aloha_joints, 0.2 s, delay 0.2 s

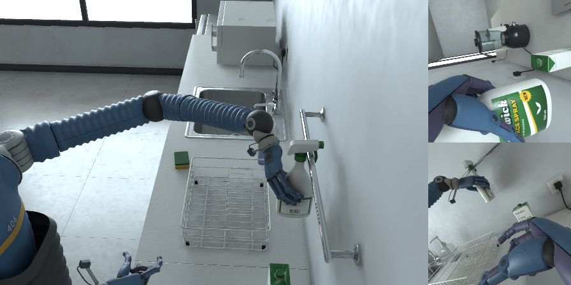R joints 17 45 -22 144 -141 45 -79, 514 -72 245, 14 97 -20, 99 -13 3, 58, tips 15 -10 141, 15 93 142, 7 34 80, -9 32 70. L joints 96 33 -80 73 115 -49 -90, 963 79 389, 74 -23 -64, 29 96 0, 59, tips 16 -4 146, 23 -79 143, 6 -76 144, -10 -74 139. Torso joints 439. Camera 782 -984 1309, -5 82 -58, 100 6 0
[1.679, 0.572, -1.394, 1.281, 1.998, -0.848, -1.574, 0.51, 0.016, -0.004, 0.146, 0.023, -0.079, 0.143, 0.006, -0.076, 0.144, -0.010, -0.074, 0.139, 0.304, 0.783, -0.377, 2.508, -2.453, 0.783, -1.385, 0.50, 0.015, -0.010, 0.141, 0.015, 0.093, 0.142, 0.007, 0.034, 0.080, -0.009, 0.032, 0.070, 0.439]

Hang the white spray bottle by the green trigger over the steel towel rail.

[1.679, 0.572, -1.392, 1.280, 2.000, -0.851, -1.574, 0.53, 0.015, -0.003, 0.144, 0.023, -0.080, 0.144, 0.006, -0.078, 0.143, -0.010, -0.076, 0.138, 0.305, 0.783, -0.377, 2.507, -2.452, 0.783, -1.385, 0.50, 0.015, -0.010, 0.141, 0.015, 0.093, 0.142, 0.007, 0.034, 0.080, -0.009, 0.031, 0.070, 0.439]
